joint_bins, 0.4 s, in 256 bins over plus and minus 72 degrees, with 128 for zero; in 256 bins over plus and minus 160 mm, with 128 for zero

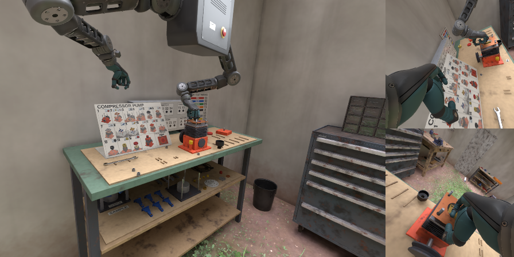R joints -14 46 -38 119 57 -97 -120, 138 -220 181, -1 0 -100, -97 24 1, 9, tips 18 29 106, 18 62 107, 6 43 69, -10 41 62. L joints 30 70 -56 132 74 -50 -23, 341 160 361, -1 0 -100, -26 97 0, 30, tips 15 -16 107, 16 -78 108, 6 -44 74, -10 -40 66. Torso joints 700. Base. Camera -484 791 425, 51 -83 -24, -84 -53 6

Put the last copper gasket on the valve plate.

128 128 128 127 128 128 128 16 128 127 129 128 128 128 128 128 128 128 128 128 128 128 128 128 128 128 128 80 128 128 128 128 128 128 128 128 128 128 128 128 128 128 128 128
